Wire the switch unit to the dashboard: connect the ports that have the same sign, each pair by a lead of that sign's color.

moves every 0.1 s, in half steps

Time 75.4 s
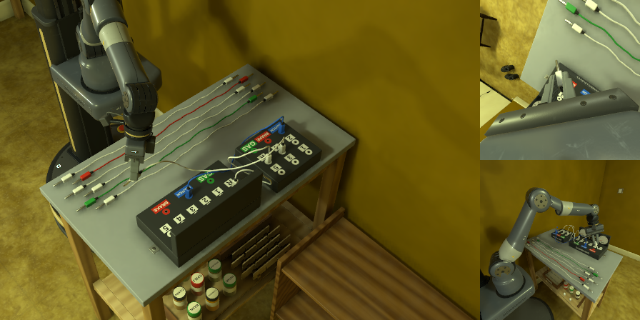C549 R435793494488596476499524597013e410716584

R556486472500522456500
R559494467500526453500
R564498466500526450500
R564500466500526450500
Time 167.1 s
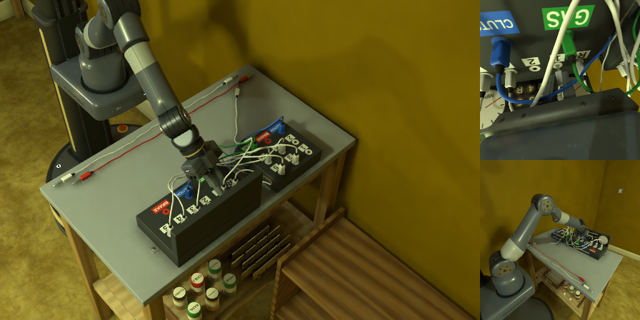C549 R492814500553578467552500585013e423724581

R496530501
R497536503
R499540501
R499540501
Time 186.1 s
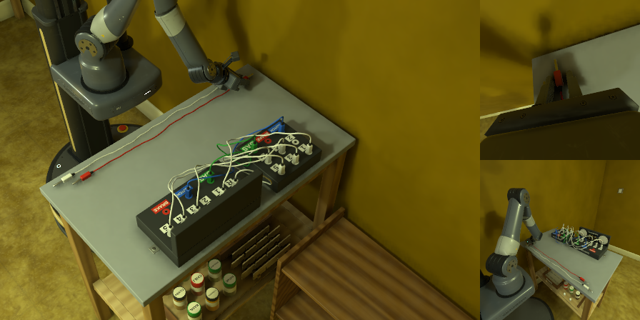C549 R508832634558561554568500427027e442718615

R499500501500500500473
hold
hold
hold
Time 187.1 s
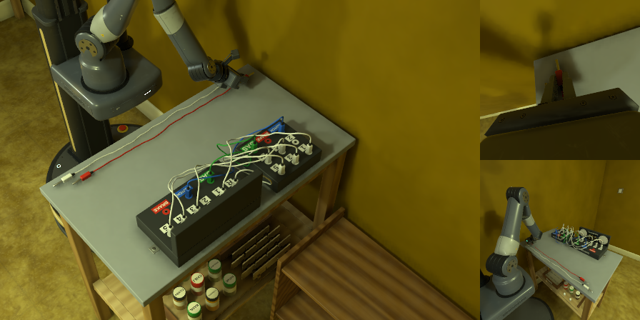C549 R508827634557562554569500427013e441717615

R486400491483490502500
R485388490472482505500
R488388487463476507500
R491398481457474507500
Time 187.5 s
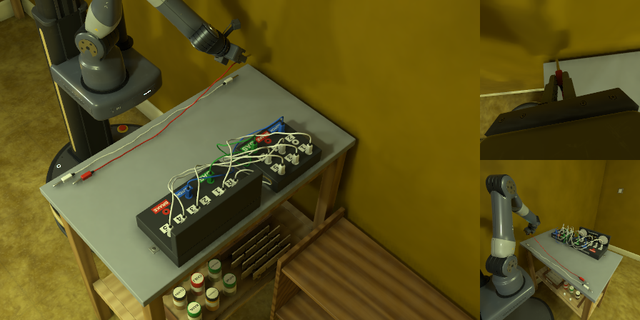C549 R505804631548575546578487439013e420704624

R494414473459474506500
R496424463462474506500
R499436455463478507500
R503440445460478507500
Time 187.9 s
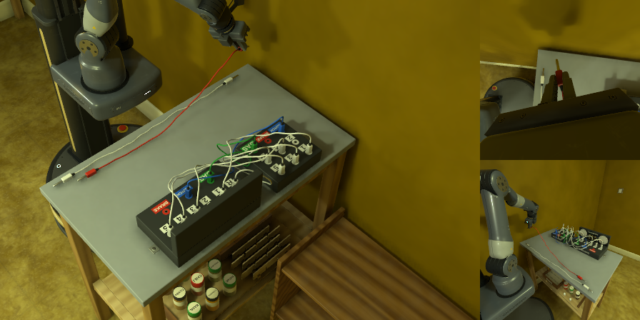C549 R505788623537588529588476460013e410701628

R508450432460476507500
R513460420460474507500
R517472413457474507500
R519482409454474507500
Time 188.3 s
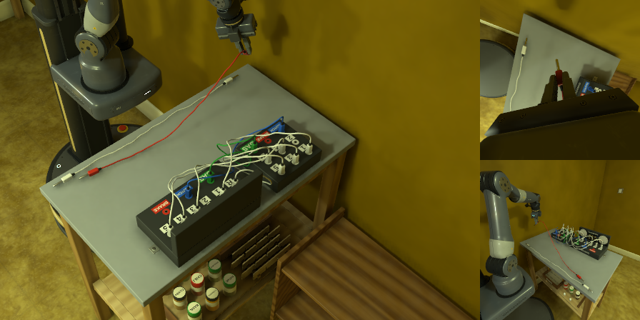C549 R508780605529596507595472486013e413701627

R521490405454472507500
R524492399452470507500
R522494398452470507500
R522494400452472507500
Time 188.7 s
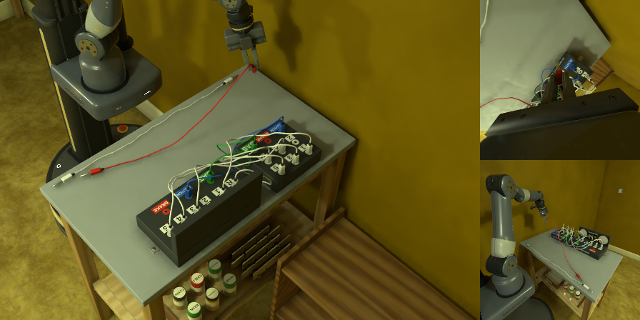C549 R513779583525595479596478516013e420704624

R522494398452472507500
R524494399452472507500
R522496400454472507500
R519500409462476506500
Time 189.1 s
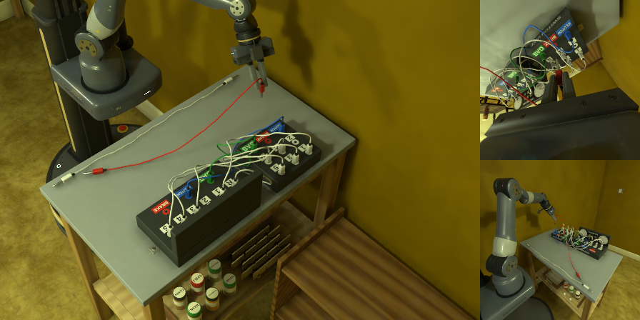C549 R518778564526586456592491538013e426707620

R517514421473482503500
R514534441482490501500
R507562461
R502584482497498500500
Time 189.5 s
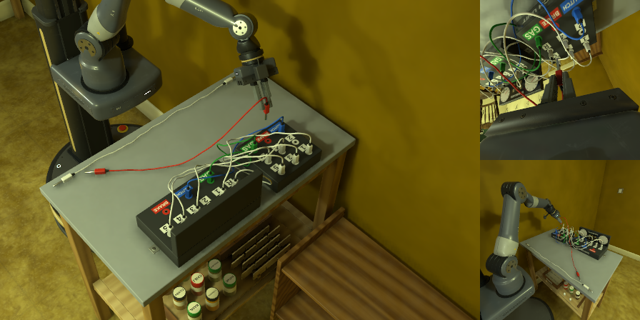C549 R521788550529579446588500547013e431711615

R499596493
R499592499
R503572506
R505546512
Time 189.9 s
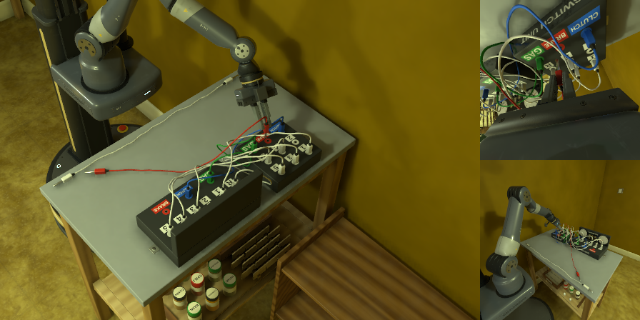C549 R522806551529579446588500547013e438715612

R509522516
R512504516
R508498512
hold
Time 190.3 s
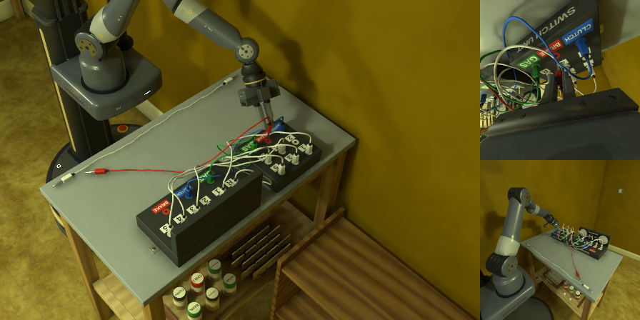C549 R525807553529579446588500547013e440717613

hold
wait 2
R496502498
R497508497
R499512499
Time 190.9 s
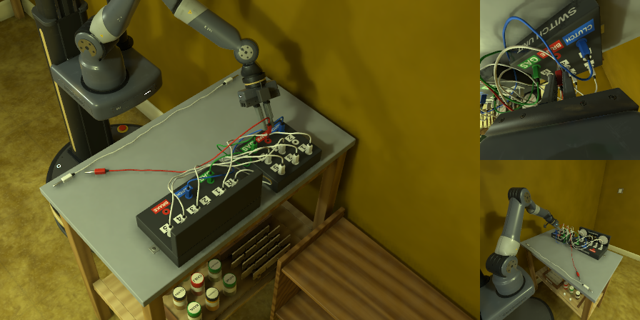C549 R524808553529579446588500547013e441717613

R499510499
R497512500
R497512500
R497510500
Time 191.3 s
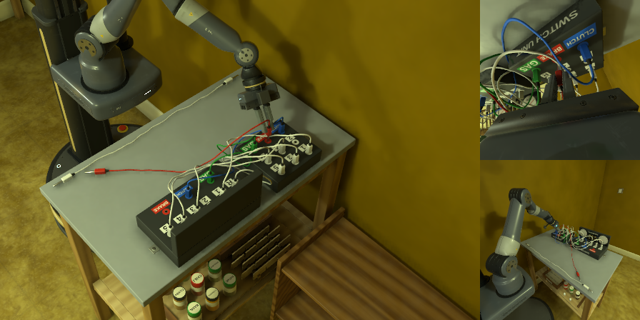C549 R524811553529579446588500547013e442718612

R497506500
R497500500
hold
R497500500
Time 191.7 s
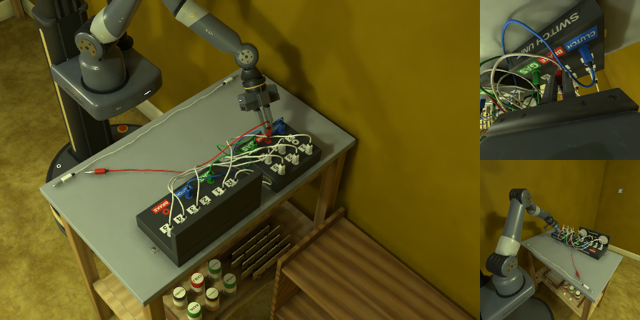C549 R524812553529579447588500547013e442718612

R497508500
R497516500
R499522499
R499526499
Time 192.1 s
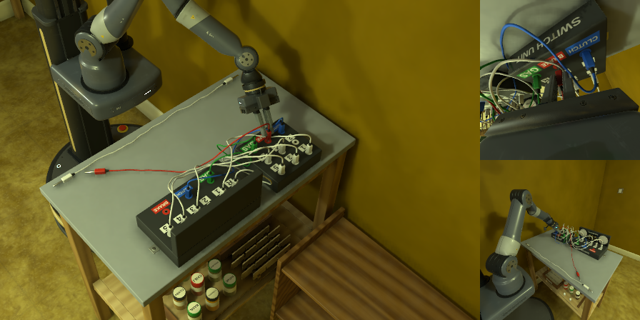C549 R525815553529579446588500547013e443719612

R497526497
R497534497
R497536497501500501500
R496536498
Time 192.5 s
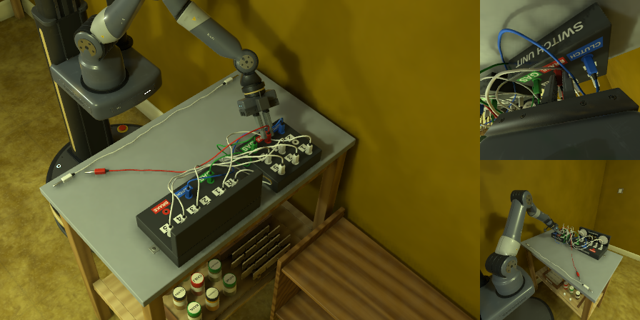C549 R525817553530578445588500548013e445721611

R496536498
R496530498
R497516497
R497502497
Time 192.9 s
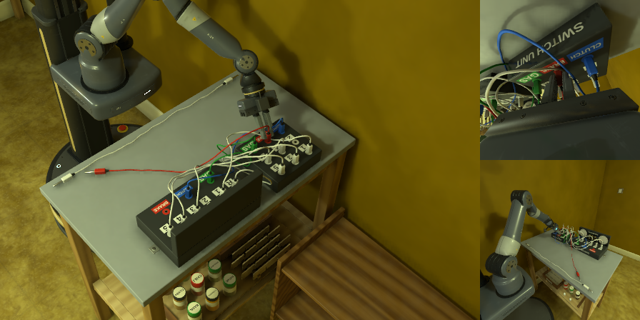C549 R525817553530578445588500548013e445721612

R496496498
R496494498
hold
hold
hold
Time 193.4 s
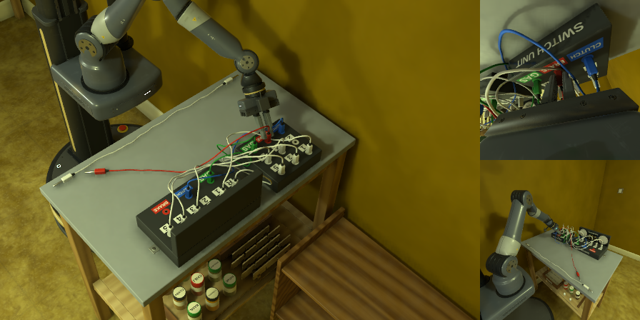C549 R525817553530579446588500548013e444721611

R497498500500500500500
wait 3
R497498500500500500510
hold
R497498500
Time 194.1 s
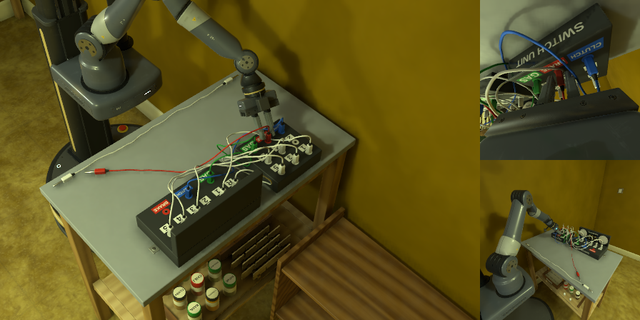C549 R525817553530579446588500548022e444720611

hold
R494488505
R485464519503502500500
R473444533503500500504
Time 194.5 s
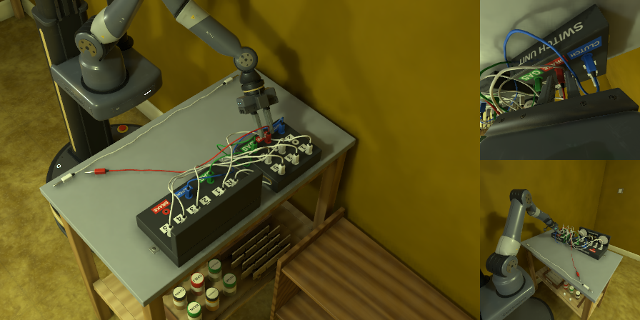C549 R523814555529579446588500547023e442718613

R460438537501498501500
R451440532503496506500
R440450520507492513500
R429462509509488519500
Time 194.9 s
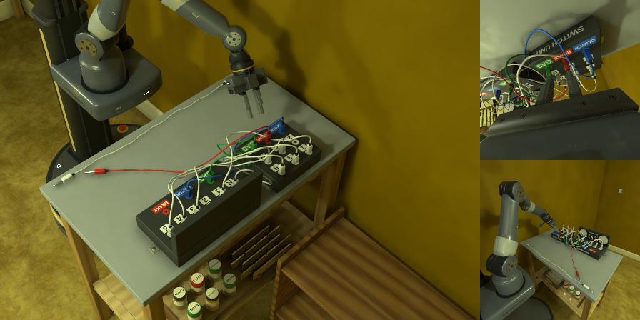C549 R513802562527582449586503551027e430709618

R419476496513484526500
R410486485517480533500
R400492475520476539500
R394498468521472543500
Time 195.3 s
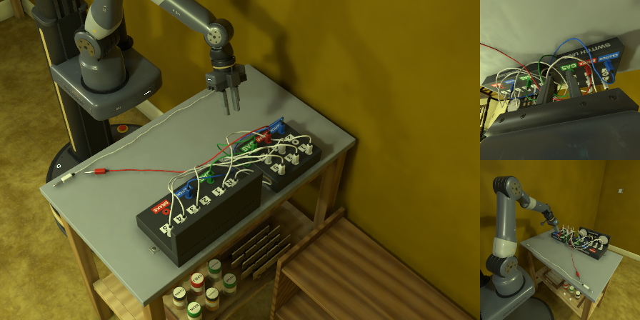C549 R494798559513592462576515563027e420705617

R388500465522470545500
R389502466522472545500
R387502466522472548500
R385502465522470548500
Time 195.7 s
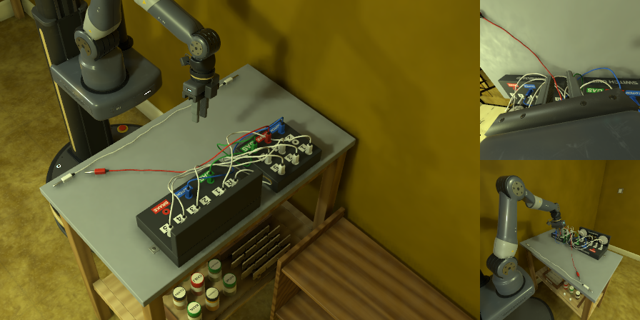C549 R474798553492597477556523579027e417705612

R387502463521470546500
R384502463521472546500
R387502463521472546500
R387502463522472548500
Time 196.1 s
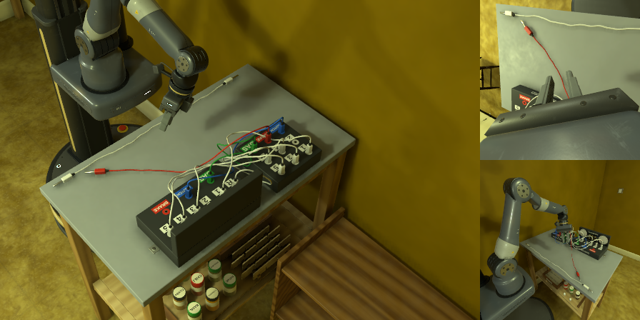C549 R446799544460591489526522594027e417707605

R389500466521472546500
R392506466520472545500
R403514470517474542500
R416526474516476537500
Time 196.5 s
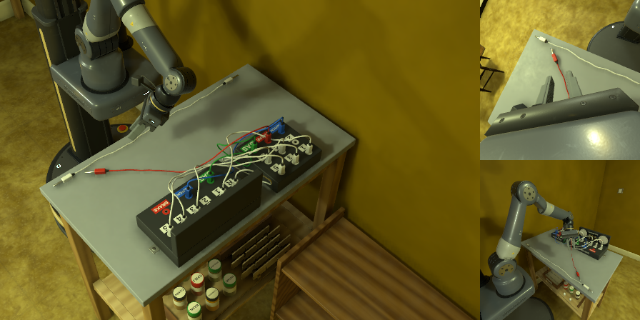C549 R424800538435576492501511599027e418710599

R427540477513480532500
R440554482510484526500
R455564487508488517500
R468566492505492512500
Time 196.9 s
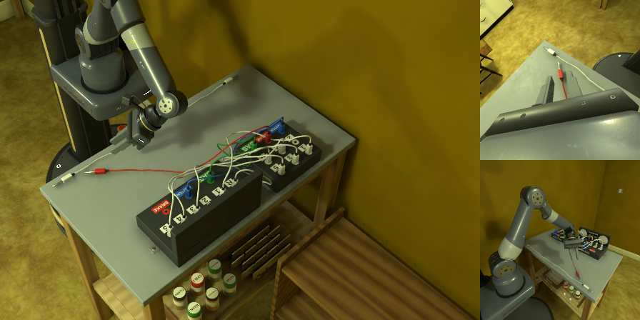C549 R412809534424564490488502599027e421716590

R483548497
R492528500
R496514501
hold
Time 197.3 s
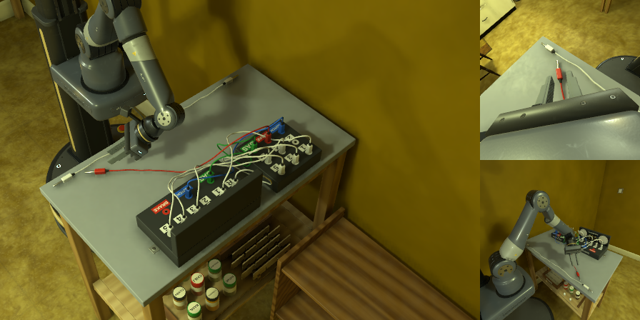C549 R408819533422561489486500599027e422719586

hold
hold
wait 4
R487514495
R474530489
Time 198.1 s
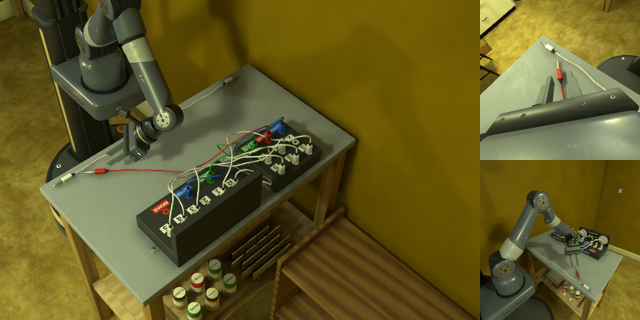C549 R407821533422561489486500599027e422720585

R468538486
R471536489
R478532494
R482528498
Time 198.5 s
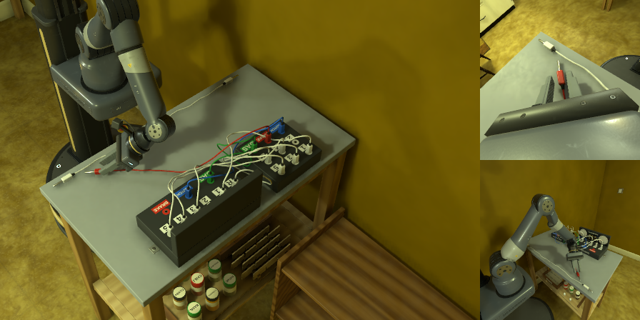C549 R401829530422561489486500599027e422724580

R486522499
R490514498
R494506500
hold
R499502501
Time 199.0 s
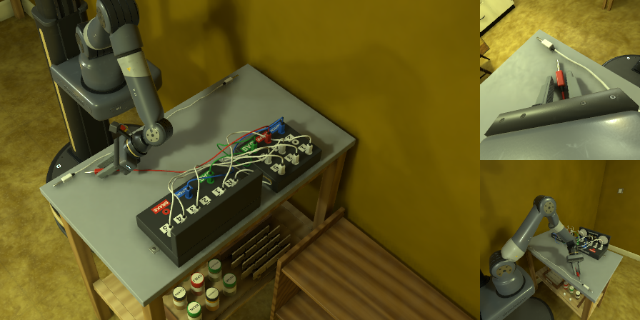C549 R400831530422561489486500599027e422725578

R499502501500500500473
hold
hold
hold
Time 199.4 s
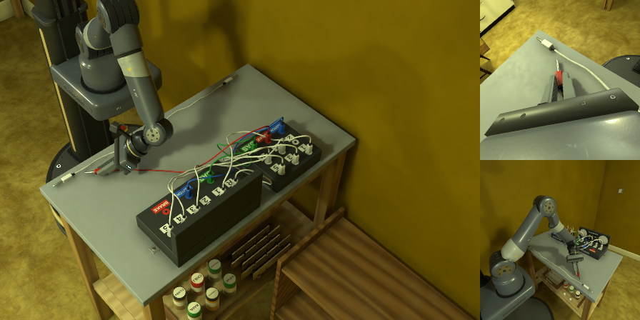C549 R400831530422561489486500599013e422725578

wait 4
R503468500499500499500
R510432502499502493500
R518406502497508479500
R521400499493512466500
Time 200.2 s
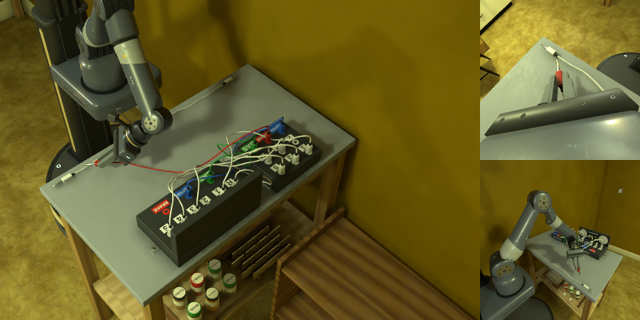C549 R402819530426567490488502599013e417717586

R523410495490514460500
R526424490492514459500
R532436481492514459500
R535444476492514461500
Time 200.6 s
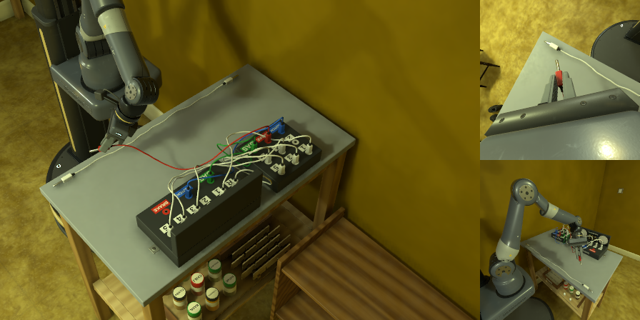C549 R408802528449585491501511599013e407708598

R541450470492514461500
R542460466492514461500
R547470459493514460500
R550476457493512460500
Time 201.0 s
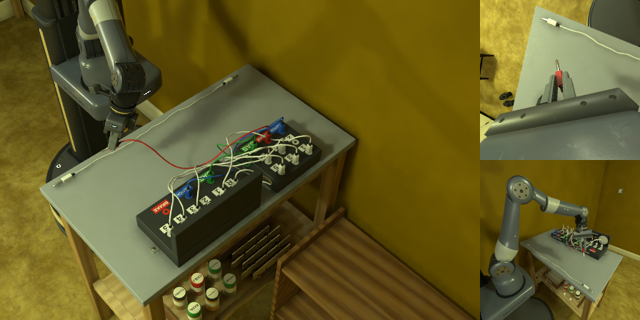C549 R416794522471595490513514598013e403706600

R556484451492514459500
R559490446489516456500
R563496439489516453500
R569498433489518447500
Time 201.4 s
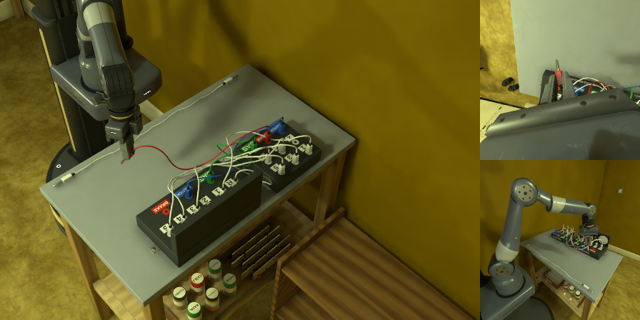C549 R431791509505599485531513594013e402708595

R570500432488518446500
R569500433488518446500
R560506441489516453500
R551516450490514460500
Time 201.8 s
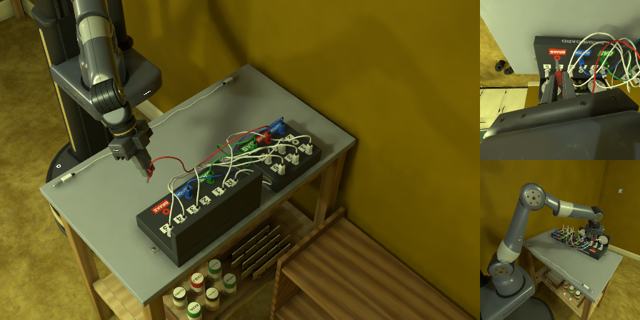C549 R444791496535590476545506589013e402712587

R541532459494510470500
R534546469495508477500
R521554481496506487500
R509554492497502494500
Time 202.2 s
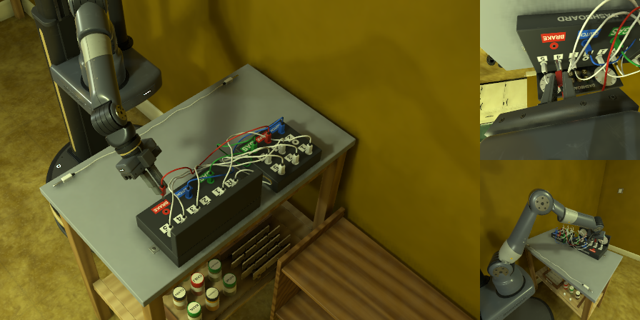C549 R453801487551580468553500585013e403717580

R501544499500500497500
R499528501
R500512503
R500504503
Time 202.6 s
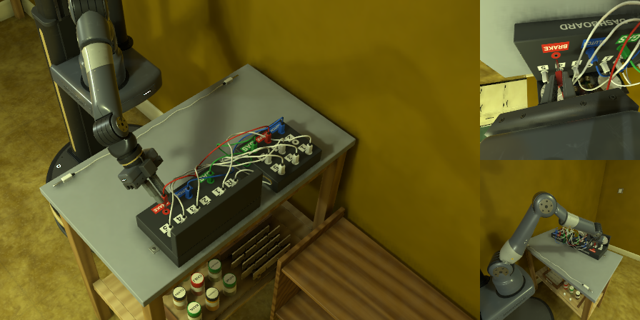C549 R453808487552579468553499585013e404720577

hold
hold
hold
hold
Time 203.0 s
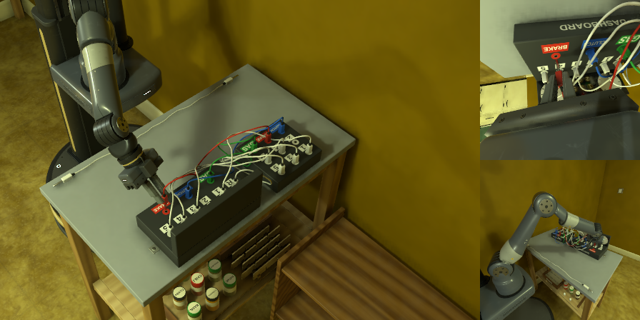C549 R453808487552579468553499585013e404720577

hold
hold
hold
hold
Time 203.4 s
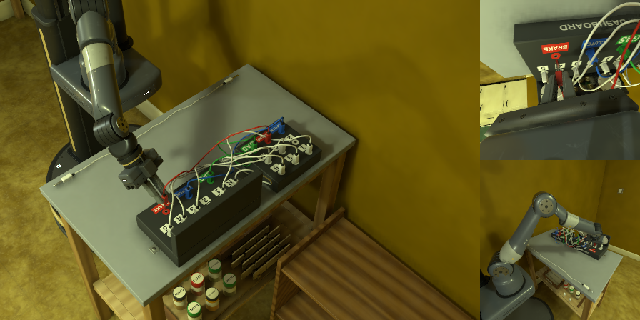C549 R453808487552579468553499585013e404720577

hold
hold
hold
R499504501
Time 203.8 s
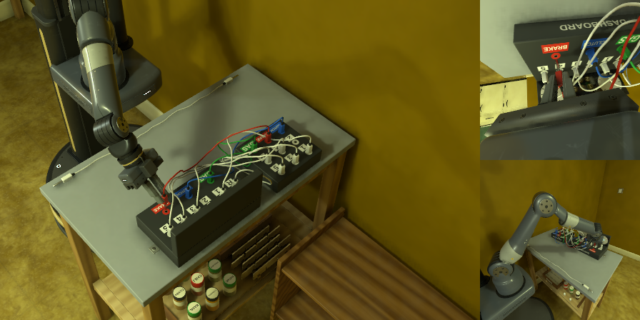C549 R453808487552579468553499585013e404720577

R499508501
R499512501
R499512501
R500512503
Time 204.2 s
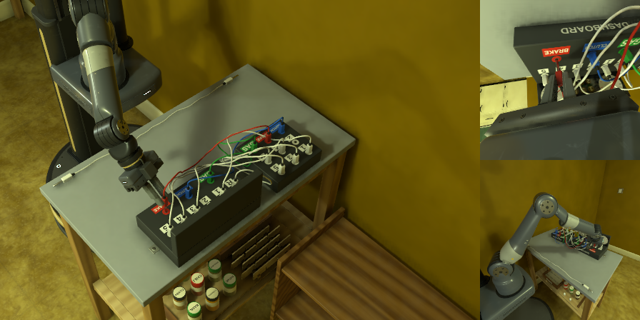C549 R453811487552579468553499585013e404721576

R500512503
R500508500
hold
hold
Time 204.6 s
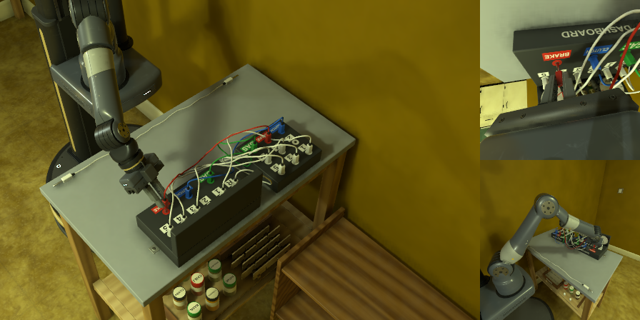C549 R453813487552579469552499585013e404722575

R499508501
R499516501
R499522501
R500528500
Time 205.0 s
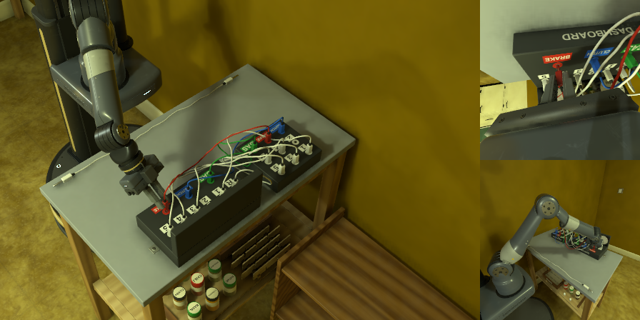C549 R453815487552579468553499585013e405722574

R500530500
R500536500
R500542500
R500536500
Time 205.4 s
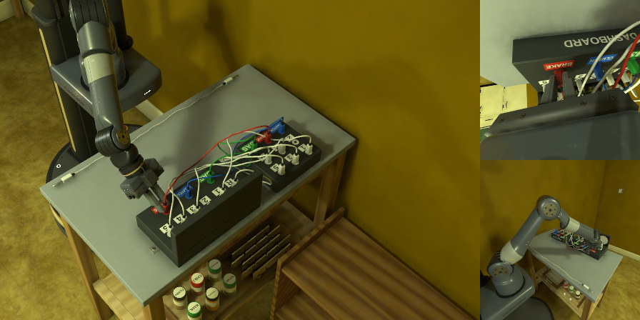C549 R453818487553578468552500585013e405724573

R500534500
R500532500
R500518500
R500502500
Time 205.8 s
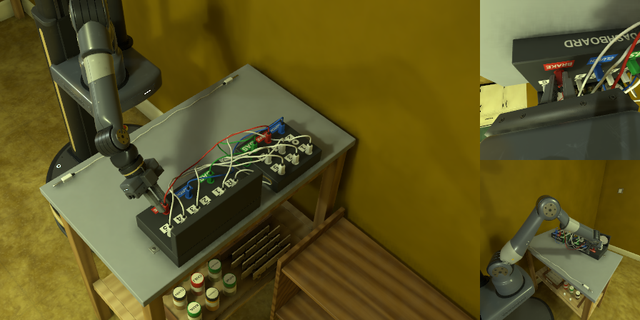C549 R453818487553578467552500585013e405724573

R500498500
R500494500
hold
hold
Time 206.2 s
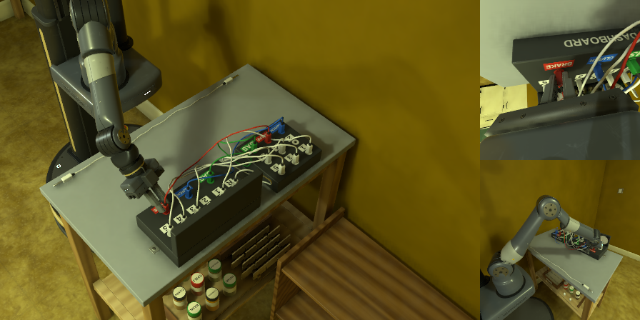C549 R453818487552579468553499585013e405723573

hold
hold
hold
hold
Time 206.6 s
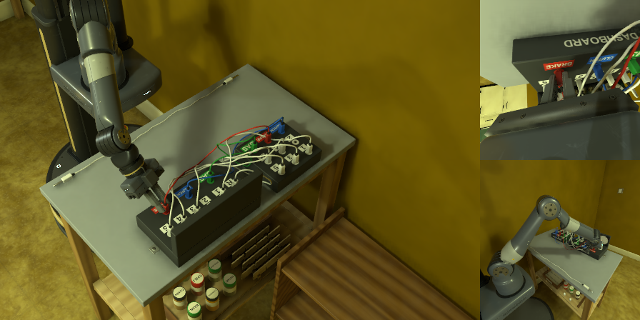C549 R453818487552579468553499585013e405723573

hold
hold
R499498501500500500500
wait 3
R499498501500500500510
hold
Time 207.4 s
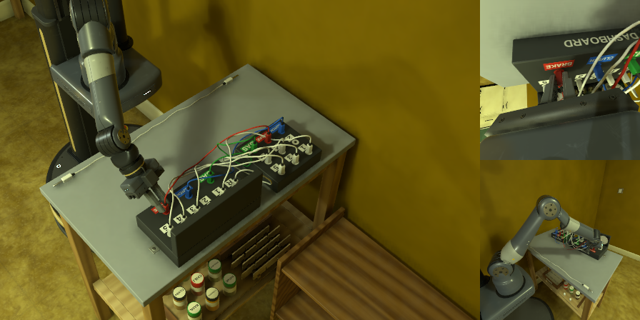C549 R453818487553579468552499585016e405723573

hold
hold
R497494503
R484474512
